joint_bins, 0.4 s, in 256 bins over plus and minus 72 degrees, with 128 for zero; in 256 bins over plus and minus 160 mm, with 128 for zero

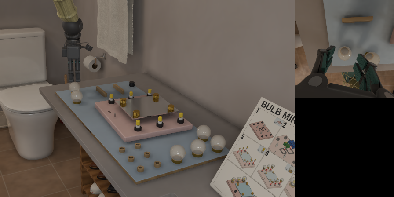R joints 141 -11 23 106 -11 -34 64, 669 53 99, 0 0 -100, -50 -87 0, 65. Torso joints 568. Camera -125 -1363 652, 61 70 -38, 76 -65 4

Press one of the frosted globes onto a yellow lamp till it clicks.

126 127 127 128 128 130 128 148 128
